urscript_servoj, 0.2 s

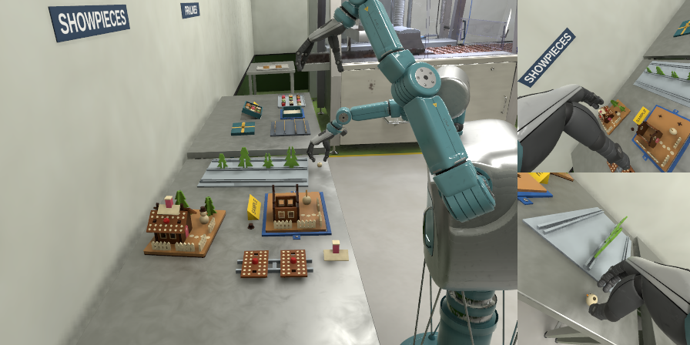R joints 122 72 -119 81 100 -44 -3, 591 -489 40, 0 0 -100, 99 15 0, 34, tips 15 22 125, 24 71 125, 7 71 126. L joints 160 -20 -47 6 54 -109 25, 496 9 525, 6 0 -100, -100 0 -6, 96, tips 15 12 123, 21 -106 124, 4 -106 125. Torso joints 204. Base. Camera 278 1209 711, 31 -87 -39, -95 -31 -6
servoj([2.1379, 1.2629, -2.0827, 1.4074, 1.7385, -0.7595, -0.0582]) # right
rq_move(165) # right
set_thumb([0.015, 0.022, 0.125]) # right
set_index([0.024, 0.071, 0.125]) # right
set_middle([0.007, 0.071, 0.126]) # right
servoj([2.7840, -0.3437, -0.8188, 0.1060, 0.9411, -1.8995, 0.4446]) # left
rq_move(0) # left
set_thumb([0.015, 0.012, 0.123]) # left
set_index([0.021, -0.106, 0.124]) # left
set_middle([0.004, -0.106, 0.125]) # left
set_torso([0.204])
set_base([0.000, 0.000, 0.0000])

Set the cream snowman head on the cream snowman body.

servoj([2.1160, 1.2620, -2.0860, 1.4085, 1.7332, -0.7388, -0.0511]) # right
rq_move(164) # right
set_middle([0.006, 0.072, 0.125]) # right
